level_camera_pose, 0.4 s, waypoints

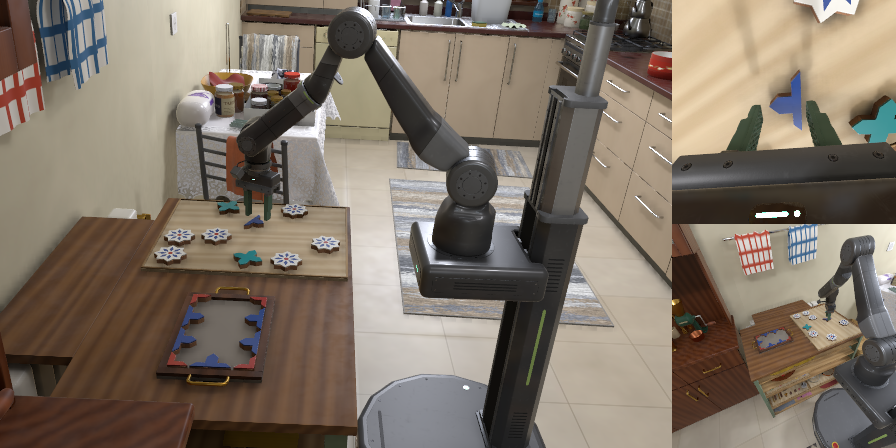R -172 740 1546, 0 100 0, -90 0 43, 48. Base. Camera 787, 2 44 90, 100 -5 0
R457685636500600500410500543048 B500500500

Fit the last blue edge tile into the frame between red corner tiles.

R457690636
